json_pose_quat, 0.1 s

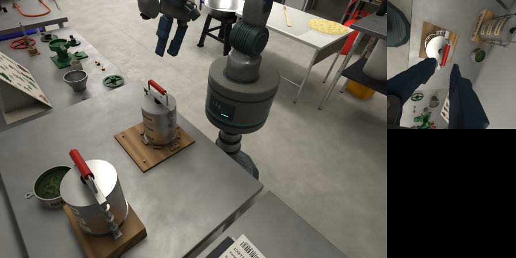R 480 -45 363, 38 -4 -92, 92 -12 38, 34. Camera 922 469 707, -54 -45 -71, -67 74 5
{"arm": {"position": [0.480, -0.045, 0.363], "rotation": [0.143, 0.737, 0.648, 0.131], "gripper": 0.034}}

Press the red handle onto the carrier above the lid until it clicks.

{"done": true}
